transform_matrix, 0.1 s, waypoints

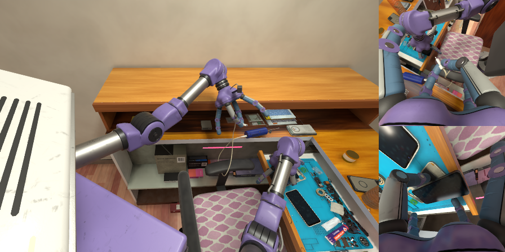R 704 -453 23, 18 -19 -96, 73 69 0, 83, tips 0 -51 178, 133 0 168, 1 52 178, -132 0 168. L 662 -174 315, -33 -68 -66, -91 6 40, 1, tips 0 9 177, 115 0 177, 0 -11 178, -116 0 177. Camera 53 -191 852, 64 29 -71, 44 -90 2
right matrix: -0.663 0.727 0.179 0.704 0.700 0.687 -0.194 -0.453 -0.264 -0.003 -0.964 0.023; gripper: 0.083; thumb: 0.000 -0.051 0.178; index: 0.133 0.000 0.168; middle: 0.001 0.052 0.178; ring: -0.132 0.000 0.168
left matrix: 0.230 -0.915 -0.332 0.662 -0.735 0.060 -0.675 -0.174 0.638 0.400 -0.659 0.315; gripper: 0.001; thumb: 0.000 0.009 0.177; index: 0.115 0.000 0.177; middle: 0.000 -0.011 0.178; ring: -0.116 0.000 0.177

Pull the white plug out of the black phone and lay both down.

right matrix: -0.663 0.727 0.179 0.704 0.700 0.687 -0.194 -0.453 -0.264 -0.004 -0.965 0.032; gripper: 0.093; thumb: 0.000 -0.058 0.179; index: 0.144 0.000 0.159; middle: 0.000 0.058 0.179; ring: -0.144 0.000 0.159
left matrix: 0.243 -0.910 -0.337 0.662 -0.737 0.052 -0.674 -0.173 0.630 0.412 -0.658 0.315; gripper: 0.000; thumb: 0.000 0.007 0.176; middle: 0.000 -0.007 0.176
